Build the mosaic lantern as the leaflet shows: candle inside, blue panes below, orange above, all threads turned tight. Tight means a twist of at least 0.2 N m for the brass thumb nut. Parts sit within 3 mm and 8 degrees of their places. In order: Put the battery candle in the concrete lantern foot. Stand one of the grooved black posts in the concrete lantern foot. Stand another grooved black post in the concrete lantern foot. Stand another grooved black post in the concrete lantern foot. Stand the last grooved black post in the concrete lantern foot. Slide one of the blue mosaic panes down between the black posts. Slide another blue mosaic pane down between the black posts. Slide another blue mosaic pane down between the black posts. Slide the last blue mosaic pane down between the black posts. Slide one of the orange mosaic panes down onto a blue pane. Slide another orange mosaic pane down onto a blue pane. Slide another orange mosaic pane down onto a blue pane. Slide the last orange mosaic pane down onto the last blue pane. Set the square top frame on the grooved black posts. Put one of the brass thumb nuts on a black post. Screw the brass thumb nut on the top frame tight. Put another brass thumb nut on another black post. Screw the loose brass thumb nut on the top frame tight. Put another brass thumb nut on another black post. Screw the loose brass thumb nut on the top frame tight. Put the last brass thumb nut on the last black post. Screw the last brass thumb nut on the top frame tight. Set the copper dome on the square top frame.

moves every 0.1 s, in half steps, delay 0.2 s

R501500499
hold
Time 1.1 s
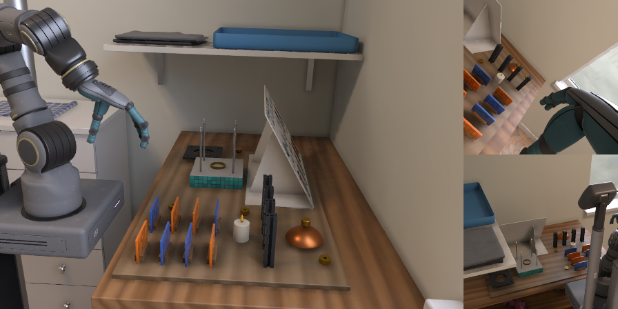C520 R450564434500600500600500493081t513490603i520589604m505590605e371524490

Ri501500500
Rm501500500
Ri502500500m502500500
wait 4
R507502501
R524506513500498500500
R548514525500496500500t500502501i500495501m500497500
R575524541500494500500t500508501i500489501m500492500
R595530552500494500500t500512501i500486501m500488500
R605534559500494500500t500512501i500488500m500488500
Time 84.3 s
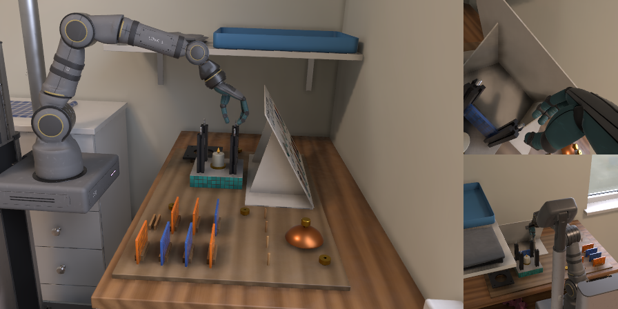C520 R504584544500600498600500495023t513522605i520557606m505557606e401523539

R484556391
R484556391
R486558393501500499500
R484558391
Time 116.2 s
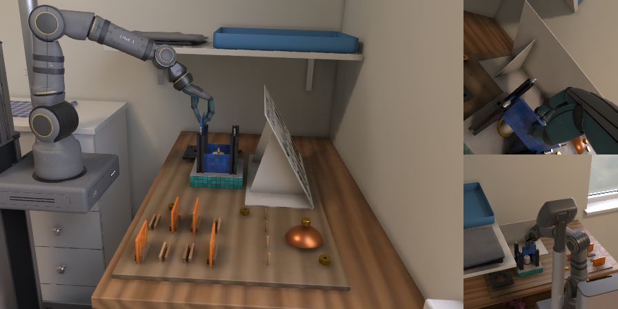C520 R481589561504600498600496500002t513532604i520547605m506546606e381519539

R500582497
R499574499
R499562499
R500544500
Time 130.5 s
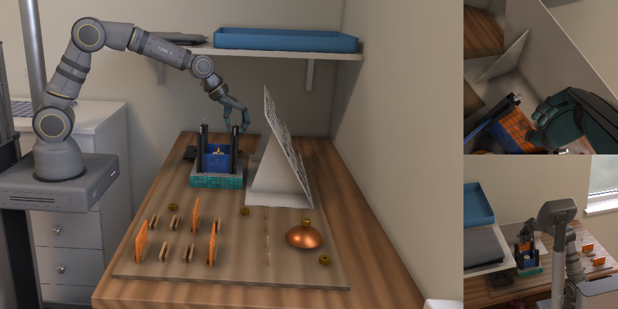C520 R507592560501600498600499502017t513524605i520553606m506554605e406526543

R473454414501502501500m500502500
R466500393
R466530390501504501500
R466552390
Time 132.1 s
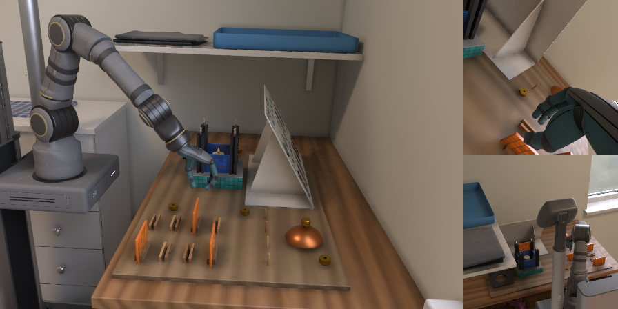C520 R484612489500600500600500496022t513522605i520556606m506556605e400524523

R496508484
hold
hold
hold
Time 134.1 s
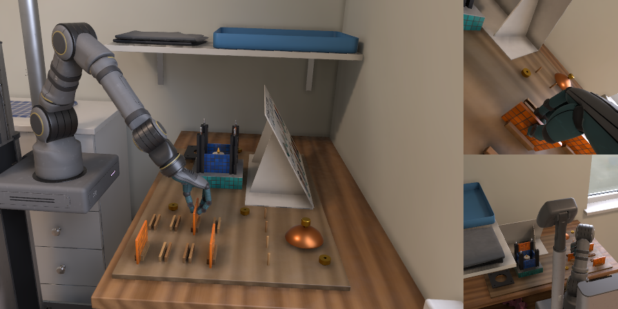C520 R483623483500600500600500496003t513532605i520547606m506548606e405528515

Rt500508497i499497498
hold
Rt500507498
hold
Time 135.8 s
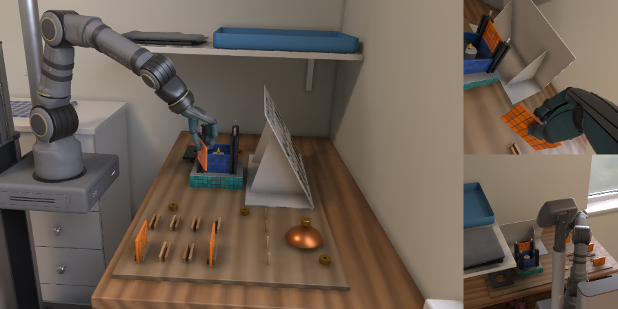C520 R485586502500600500596500528002t513533605i521546606m505547605e394521527

R517462622501440501500
R518468623503438500500
R518472623503438500500
R518476623501438499500
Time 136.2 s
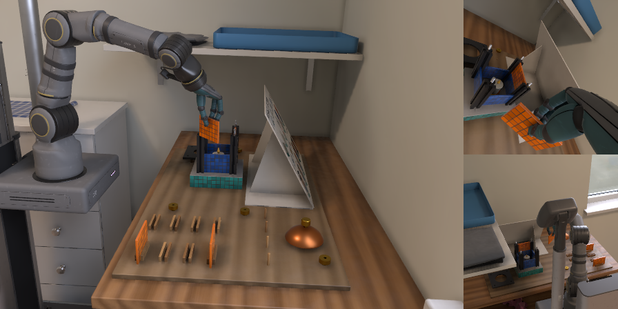C520 R488577524499600499579501562002t513533605i521546606m505547605e396522529

R517480624501438499500
R517484624500438500500
R517492624501438501500
R517502619501440501500
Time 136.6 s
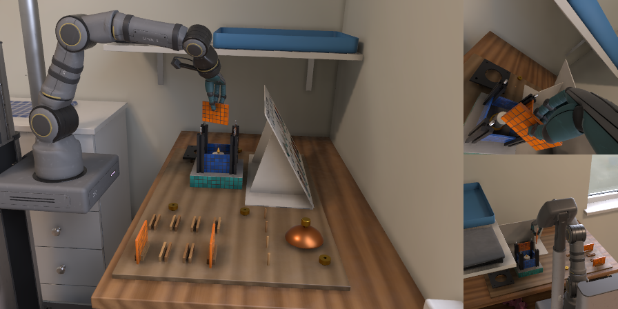C520 R491572548500600500548500588002t513533605i521546606m505547605e404525530

R514518593503452500500
R510530561501468499500
R504524530
hold
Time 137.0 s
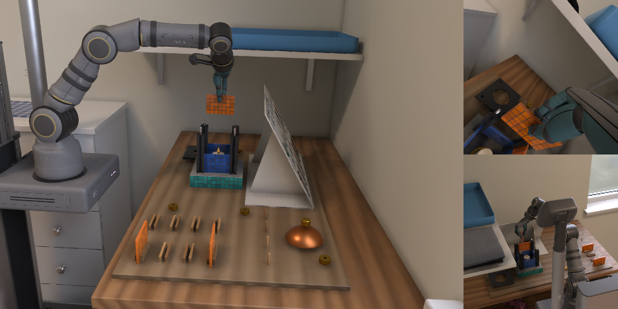C520 R494573570499600500511500599002t513533605i521546606m505547605e418532533

hold
hold
hold
hold
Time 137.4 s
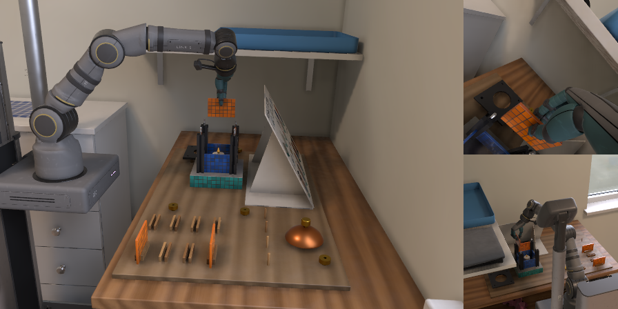C520 R495576574500600500505500600002t513533605i521546606m505547605e420534534

hold
R501498496
hold
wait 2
R494516497500502500500
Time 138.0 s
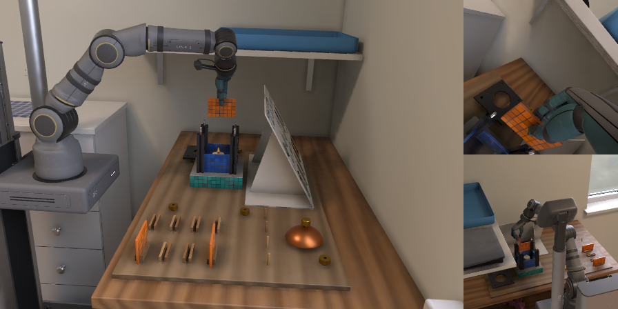C520 R495576573500600500505500600002t513533605i521546606m505547605e420534534

R490532499500506500500
R492538497
R496534499500504500500
R500526500
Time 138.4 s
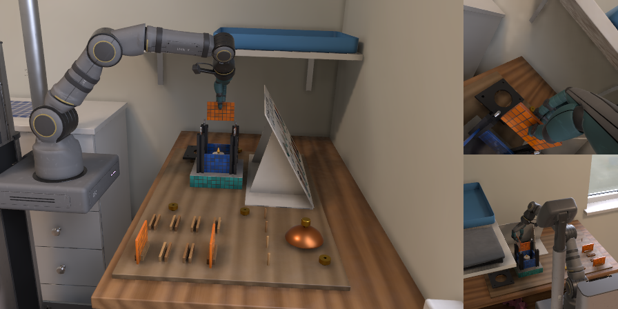C520 R494580573500600500507500600002t513533605i521546606m505547605e419533534

R500518500
hold
R500502497
hold
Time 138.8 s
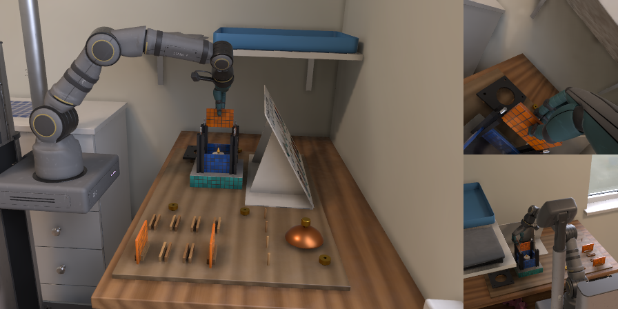C520 R494584573500600500508500600002t513533605i521546606m505547605e418532534

hold
R501522499
R500546500501500501500
R500562500
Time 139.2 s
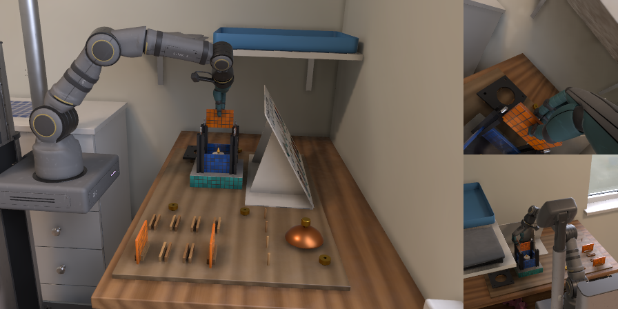C520 R494585573500600500508500600002t513533605i521546606m505547605e418532533

R500558500
R500546497
R499532499
hold
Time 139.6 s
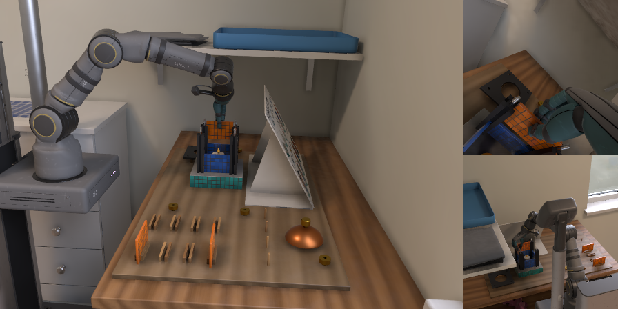C520 R494596573499600501508500600002t513533605i521546606m505547605e420534533

R500504500
hold
hold
hold
Rt501503499i499498500m500499500
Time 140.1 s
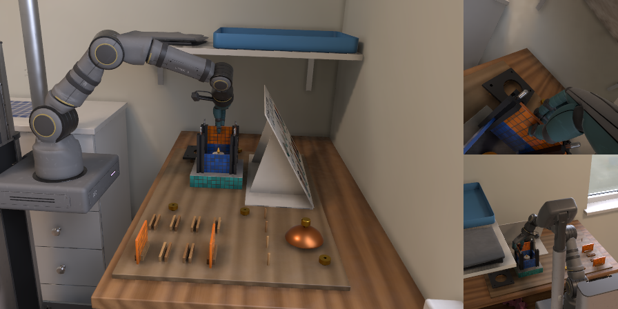C520 R494598573499600501508500600002t513532605i520546606m505547605e420534533

Rt499500500i500499500m500499500
Rt500499500i500501500m500501500
Rt500498500i500502500m500502500
Rt500498500i500503500m500503500
Rt500497500i500503500m500503500
Rt500494500i500506500m500506500
Rm500504500
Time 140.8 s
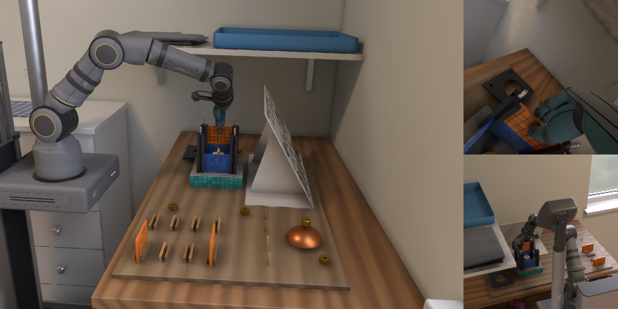C520 R494598573499600500508500600006t513530605i520548606m505549605e420534533

Rt500497499m500502500
hold
hold
Ri500500499
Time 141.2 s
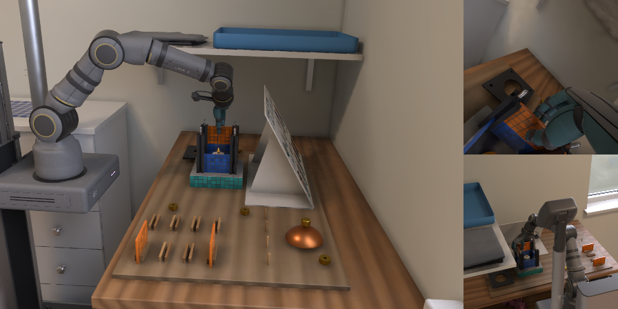C520 R494598573499600501508500600016t513525605i520554606m505554605e420534533

hold
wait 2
R500474497
R500448497
R500416489500502500500
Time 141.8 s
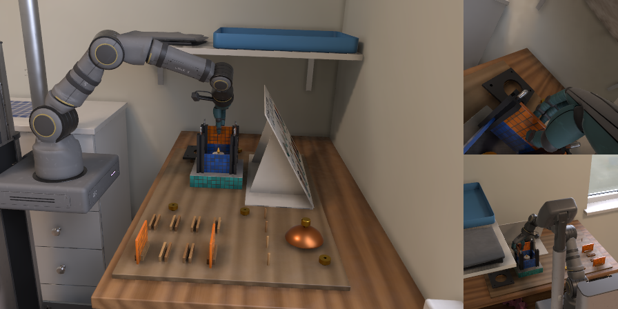C520 R494598573499600501508500600016t513525604i520554605m505553605e420534533

R499404476500508500500t500497500i500503500m500503500
R500426441500520500500
R500464407500532500500
R501504383501540501500
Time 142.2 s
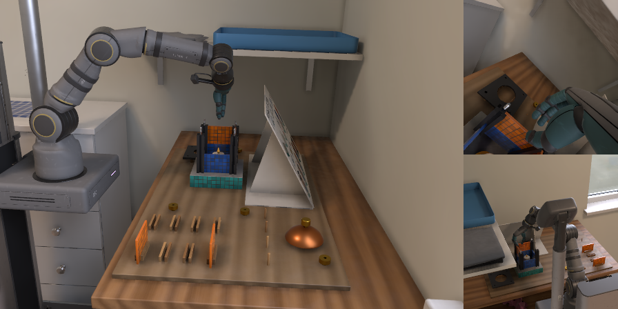C520 R494583571499600500512500599019t513524604i520555605m505555605e418532533

R500524376500544500500
R500536376499544501500
R500538376499544501500
R501540374500544500500
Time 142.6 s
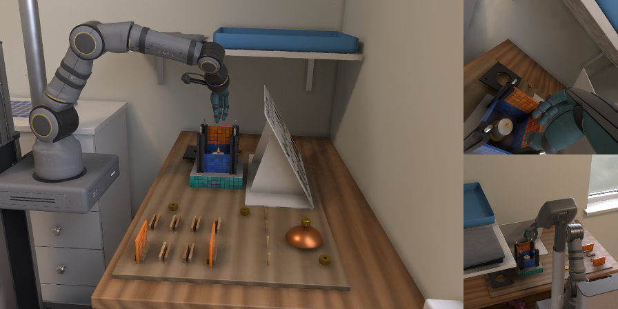C520 R494584550499600501537499593022t513522604i520557605m505556605e411528528

R501540374500544500500
R500540376500544500500
R500538376499544501500
R500538376497544500500
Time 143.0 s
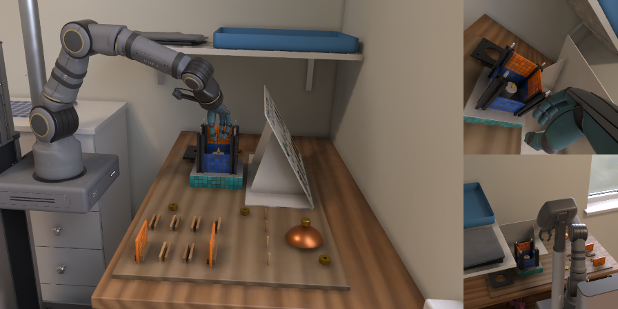C520 R494591526499600501562499579022t513522604i520557605m505556605e408527524

R501538377497544500500
R501540377499544499500
R500538376499544499500
R498540377500544500500
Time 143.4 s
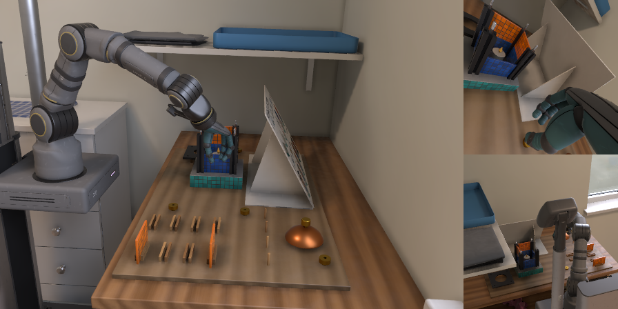C520 R495599503499600501581500558022t513522604i520557605m505556605e408529519

R500540378500544500500
R501540377497542500500
R501538377497542500500
R501538377497544500500
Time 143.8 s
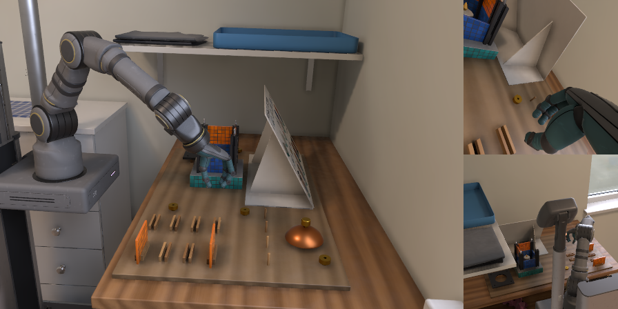C520 R495606480500600501594500533022t513522604i520557605m505556605e411533512

R500538381500544500500
R500532401499536499500
R500524424499528499500
R500512458
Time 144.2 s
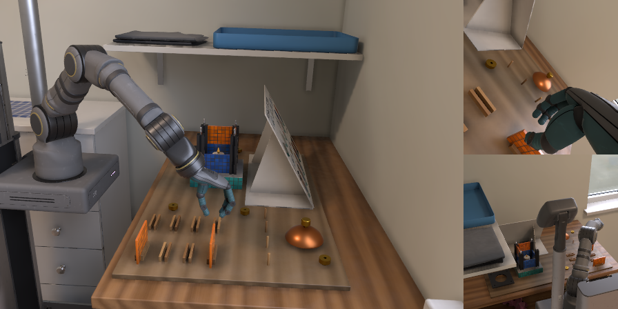C520 R495614457499600501600501506022t513522604i520557605m505556605e415540505

hold
R500500497
hold
hold
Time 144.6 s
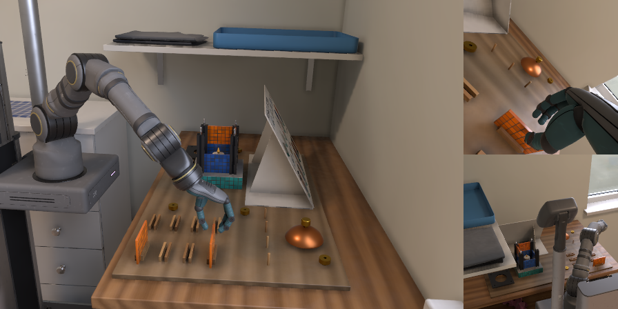C520 R495616450500600500600500497022t513522604i520557605m505556605e417544501

hold
hold
R500500503
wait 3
R500516500500502500500
R499532499t500502500i500498500m500497500
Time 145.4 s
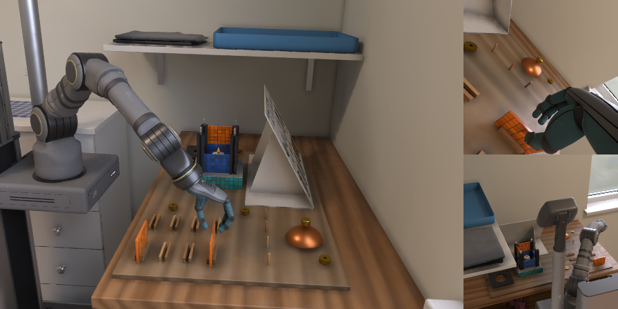C520 R495616450500600500600500497022t513522604i520557605m505556605e417544501

R499540499t500504500i500496500m500495500
R499532499t500504500m500495500
R500520500t500504500i500496500m500495500
Rt500503500i500496500m500495500
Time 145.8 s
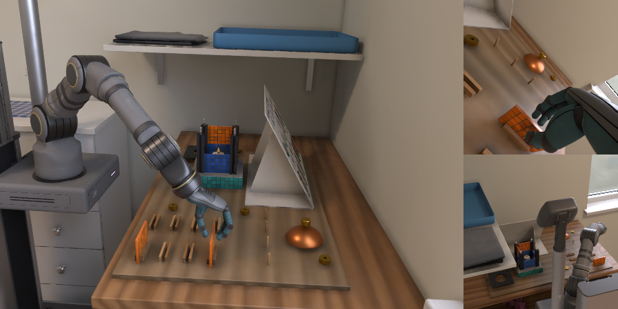C520 R494621450500600500600500496017t513525604i520554605m505553605e417545500

Rt500503500i500496500m500495500
Rt500503500i500496500m500495500
Rt500504500i500496500m500495500
Rt500504500i500496500m500495500
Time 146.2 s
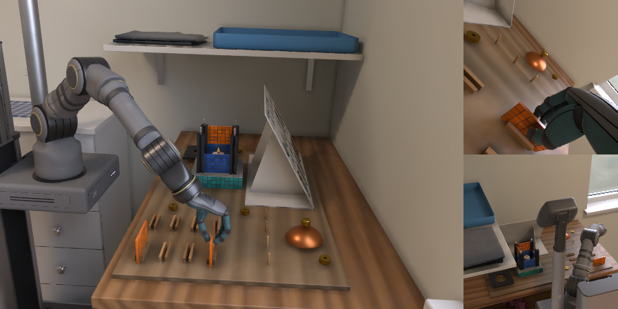C520 R494623450500600500600500496008t513528604i520550605m505547605e418546499

R500500500t500499500i499495500m500499499
Ri499495500m500500499
Rt500503499i499500500m500497499
Rt500507498i500500499m500496499
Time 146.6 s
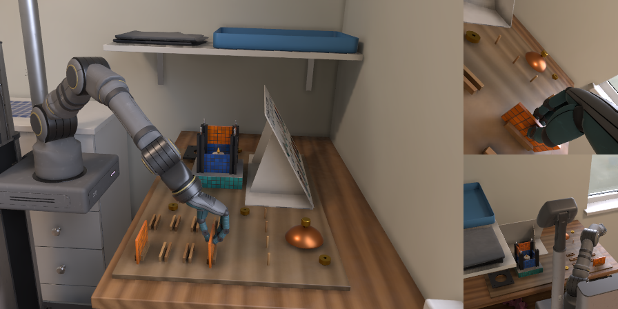C520 R494623450500600500600500496004t513529605i520545605m505545606e418546499

Ri500501499
R500496500t500506499
R501476501t500505499i500499500
R500452506500498500500
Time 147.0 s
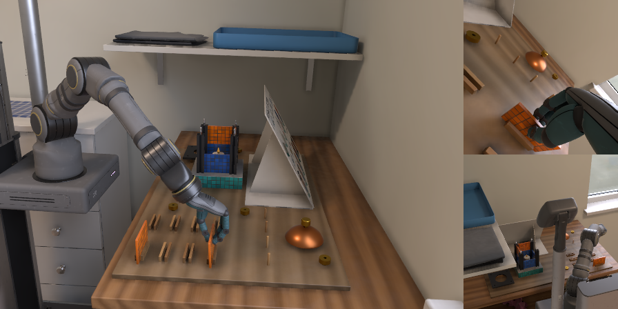C520 R494623450500600500600500496002t513530604i520545605m506544606e418546499

R501426527500490500500m499496498
R500414551500478500500
R501414578500464500500
R501424595501456501500
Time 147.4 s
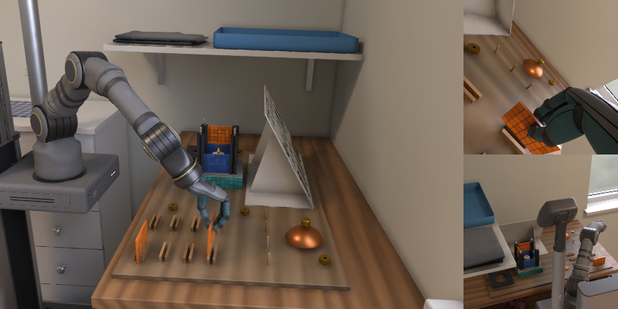C520 R495614452500600500600500500002t513530605i520546605m505544606e416543502

R502438606501452501500
R500446610501450501500
R500452613500448500500
R502456617500446500500
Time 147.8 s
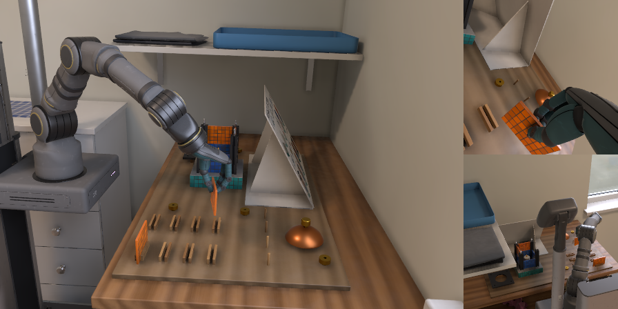C520 R495600470500600500596500527002t513530605i520546605m505544606e412536508

R500460619500446500500
R500462619501446501500
R502464617501446501500e504490530
R503464619501444501500
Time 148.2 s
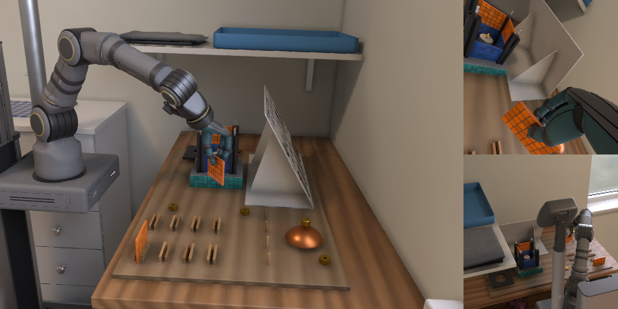C520 R494592492500600499582500558002t513530605i520546605m505544606e409531514

R502466617501444501500
R500466619503446500500
R502466617503446500500
R502466617501446499500
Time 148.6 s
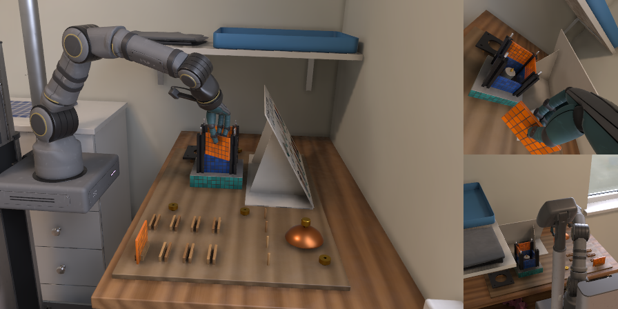C520 R495586514500600500556501583002t513530605i520546605m505544606e410530519

R500466616500446500500
R500466613500448500500
R500472596501456501500
R500480571501468501500
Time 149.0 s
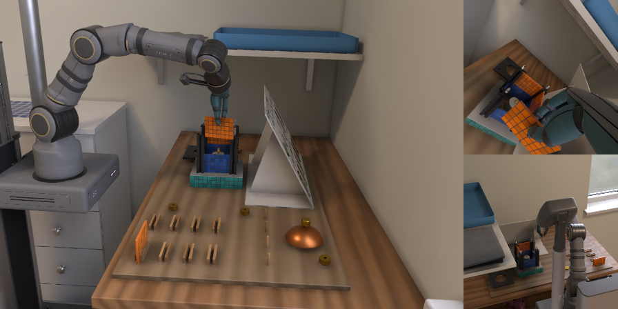C520 R495579536500600500524500597002t513530605i520546605m505544606e414531523

R499488538501482501500
hold
R501498501
hold
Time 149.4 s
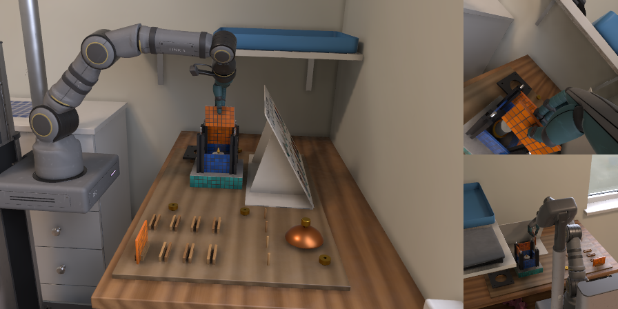C520 R494576549499600500505500600002t513530605i520546605m505544606e419533526

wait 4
R500500497
hold
hold
R499498499
hold
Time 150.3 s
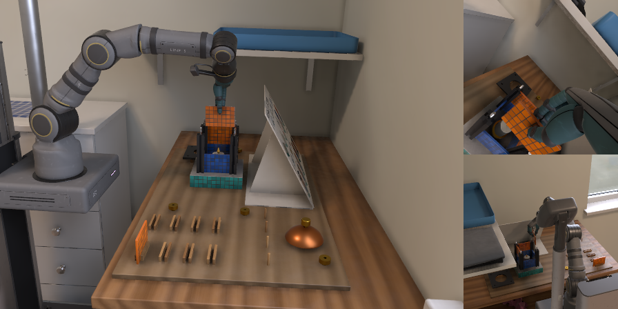C520 R495576549499600500505500600002t513530605i520546605m505544606e419534526

hold
R497506500503490500500
R494514500506482503500
R494524500507480504500
R494530500504484504500
R497528500
